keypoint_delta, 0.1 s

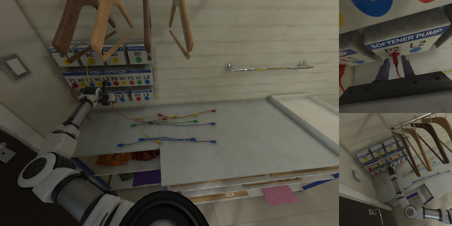R -398 461 642, -7 71 70, 99 0 11, 32. Base. Camera 607, 0 67 74, 100 0 0

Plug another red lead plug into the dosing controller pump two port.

R503490473499500501499500501 B500500500
